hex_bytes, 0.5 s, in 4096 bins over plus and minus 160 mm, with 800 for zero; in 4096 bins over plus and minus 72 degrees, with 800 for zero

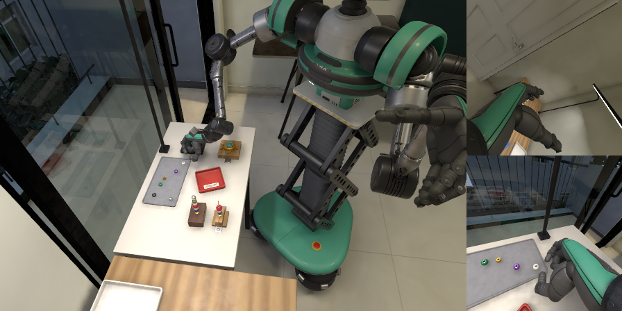R -213 875 833, -36 89 -29, -62 1 78, 12, tips 17 28 106, 17 67 108, 6 43 75, -10 40 66, -21 39 59. L 215 300 283, -93 -6 -36, -32 -31 89, 96, tips 15 12 123, 21 -106 124, 4 -106 125, -13 -107 122, -28 -104 102. Camera 912, -3 72 69, 100 4 0

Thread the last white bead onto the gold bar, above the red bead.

7E985F8277F47FE811DF7800800800800800800800800800800800800800800800800800800800800800000800800800800800800800800800800800800800800800
